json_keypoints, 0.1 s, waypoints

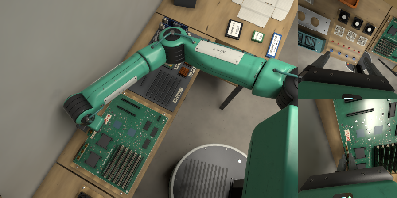R 668 -65 72, 0 0 -100, -97 22 0, 10. L 511 334 224, 0 0 -100, 0 -100 0, 110. Base. Camera 399 98 981, 10 -33 -94, -96 -27 0
{"right": {"points": [667.3, -65.4, 191.5, 682.2, -68.8, 71.6, 653.2, -62.1, 71.5]}, "left": {"points": [511.0, 334.4, 343.7, 510.7, 269.2, 223.8, 510.7, 399.2, 223.6]}, "base": [0.0, 0.0, 0.000]}

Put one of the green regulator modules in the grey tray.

{"right": {"points": [654.0, -94.5, 200.9, 664.7, -97.0, 80.9, 645.2, -92.5, 80.8]}, "left": {"points": [510.9, 333.5, 343.9, 510.8, 268.5, 223.9, 510.7, 398.5, 223.9]}, "base": [-0.2, 0.1, 0.000]}
